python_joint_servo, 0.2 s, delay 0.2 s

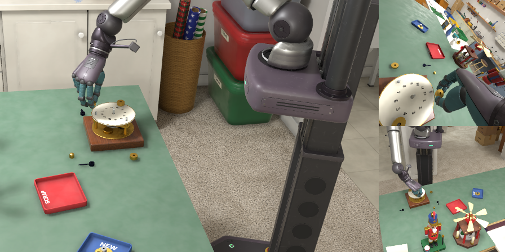R joints 30 65 27 82 21 37 -107, 589 6 118, 0 0 -100, 32 95 0, 14, tips 15 31 124, 23 60 126, 6 61 125, -10 43 56, -22 42 51. Torso joints 843. Base. Camera 260 1416 977, 2 -84 -54, -99 -9 11
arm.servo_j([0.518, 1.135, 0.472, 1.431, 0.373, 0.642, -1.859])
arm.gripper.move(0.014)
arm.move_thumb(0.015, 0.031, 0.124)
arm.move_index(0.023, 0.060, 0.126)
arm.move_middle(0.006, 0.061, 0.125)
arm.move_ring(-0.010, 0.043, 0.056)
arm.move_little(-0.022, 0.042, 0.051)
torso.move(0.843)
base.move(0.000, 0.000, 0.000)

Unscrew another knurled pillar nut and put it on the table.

arm.servo_j([0.554, 1.097, 0.527, 1.631, 0.656, 0.065, -1.570])
arm.gripper.move(0.001)
arm.move_thumb(0.017, 0.048, 0.119)
arm.move_index(0.022, 0.051, 0.123)
arm.move_middle(0.005, 0.053, 0.121)
arm.move_little(-0.021, 0.042, 0.051)
